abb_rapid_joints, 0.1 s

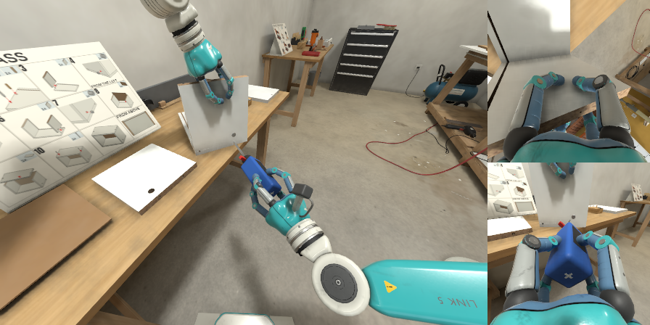R joints 27 25 -86 88 -78 -57 -106, 412 -33 41, 88 47 1, 34 -63 -70, 34, tips 0 -23 122, 24 0 122, 0 25 122, -24 0 122. L joints 93 31 -109 64 -55 39 19, 600 75 165, 20 -37 -91, 92 -23 30, 19, tips 0 16 122, 18 0 122, 0 -16 122, -16 0 122. Torso joints 523. Base. Head 2 42. Camera 158 3 324, 74 3 -67, 3 -100 0
T_ROB_R: MoveAbsJ [26.6,25.3,-85.9,88.0,-78.0,-57.3,-106.1], vmax, fine, tool0;
T_ROB_R: g_MoveTo 34.4;
T_ROB_R: Set_thumb [0.0,-23.0,122.0];
T_ROB_R: Set_index [23.6,0.0,121.8];
T_ROB_R: Set_middle [0.0,24.9,122.3];
T_ROB_R: Set_ring [-24.3,0.0,121.9];
T_ROB_L: MoveAbsJ [93.3,30.6,-108.8,63.8,-54.7,39.2,19.5], vmax, fine, tool0;
T_ROB_L: g_MoveTo 18.8;
T_ROB_L: Set_thumb [0.0,16.5,121.7];
T_ROB_L: Set_index [17.6,0.0,122.2];
T_ROB_L: Set_middle [0.0,-15.7,122.1];
T_ROB_L: Set_ring [-15.6,0.0,121.8];
Set_torso [523.0];
Set_base [0.0,0.0,0.0];
Set_head [2.0,42.0];

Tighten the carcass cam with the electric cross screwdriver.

T_ROB_R: MoveAbsJ [27.5,23.7,-85.2,85.4,-78.4,-57.1,-105.0], vmax, fine, tool0;
T_ROB_R: g_MoveTo 19.7;
T_ROB_R: Set_thumb [0.0,14.1,94.0];
T_ROB_R: Set_index [-23.3,3.0,74.8];
T_ROB_R: Set_middle [0.0,-25.1,69.4];
T_ROB_R: Set_ring [23.7,3.0,74.0];
T_ROB_L: MoveAbsJ [92.3,29.9,-109.3,63.2,-55.1,38.5,19.5], vmax, fine, tool0;
T_ROB_L: g_MoveTo 4.1;
T_ROB_L: Set_thumb [0.0,-19.2,89.0];
T_ROB_L: Set_index [-28.4,0.0,69.3];
T_ROB_L: Set_middle [0.0,28.3,69.1];
T_ROB_L: Set_ring [28.4,0.0,68.9];
